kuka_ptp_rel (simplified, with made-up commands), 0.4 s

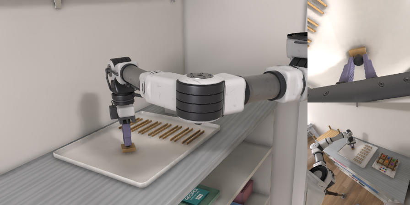R joints -67 93 89 101 87 91 102, 731 145 38, 0 0 -100, -69 72 0, 22. Torso joints 606. Base. Camera 168 886 435, 50 -81 -29, -86 -51 -6

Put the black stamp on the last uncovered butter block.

PTP_REL {A1 2.59, A2 3.17, A3 -3.20, A4 1.91, A5 -3.28, A6 2.74, A7 -7.91}
GRIP(14.2)
